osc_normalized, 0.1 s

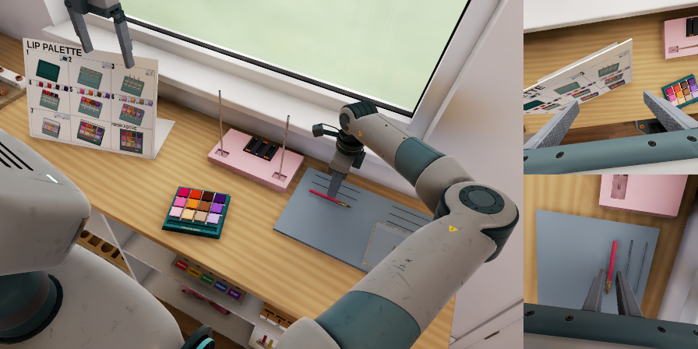R 698 -189 58, 0 0 -100, 100 0 0, 20. L 604 458 317, 0 0 -100, 0 -100 0, 128. Base. Camera 42 -243 813, 60 26 -76, 45 -89 6

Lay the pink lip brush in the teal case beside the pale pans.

[-0.002, 0.000, -0.030, 0.000, 0.000, 0.000, 0.68, 0.000, 0.000, 0.000, 0.000, 0.000, 0.000, -1.00, 0.000, 0.000, 0.000]
